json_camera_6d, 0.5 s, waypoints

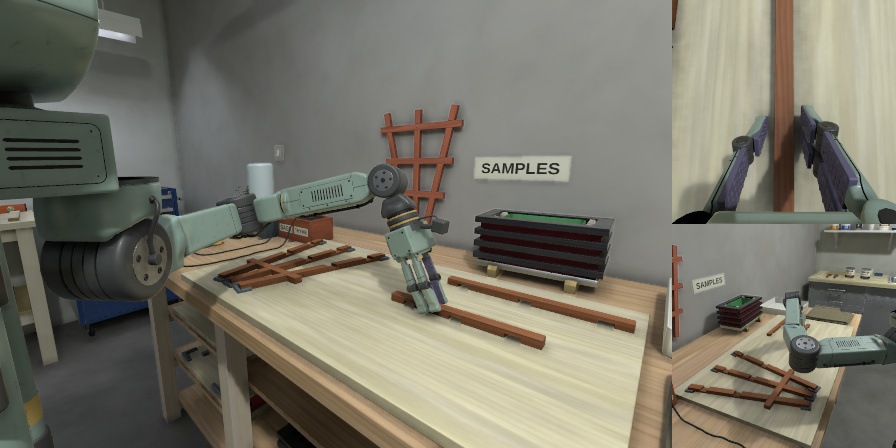R 188 144 636, 34 93 -13, -69 15 -70, 37. Base. Camera 311, -2 -98 -19
{"arm": {"position": [0.188, 0.144, 0.636], "rotation": [0.636, -0.324, -0.700, -0.695, 0.153, -0.703], "gripper": 0.037}, "base": [0.000, 0.000, 0.000]}

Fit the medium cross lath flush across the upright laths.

{"arm": {"position": [0.188, 0.144, 0.636], "rotation": [0.636, -0.325, -0.700, -0.695, 0.154, -0.703], "gripper": 0.000}, "base": [0.000, 0.000, 0.000]}
